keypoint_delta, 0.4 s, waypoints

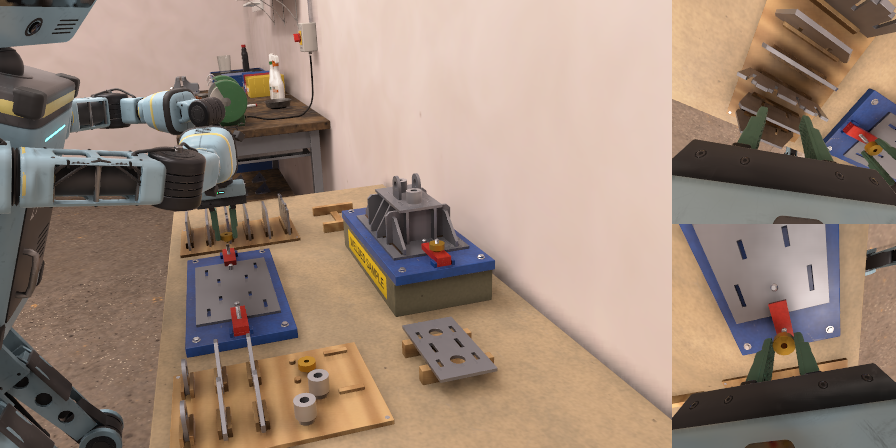R -290 455 1268, 0 100 0, -97 0 -23, 28. L -342 407 1476, 0 100 -1, 48 -1 -88, 46. Base. Camera 536, -2 33 94, 100 7 0

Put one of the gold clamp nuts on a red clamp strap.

R500504500472499494527499507 L500500500 B500500500
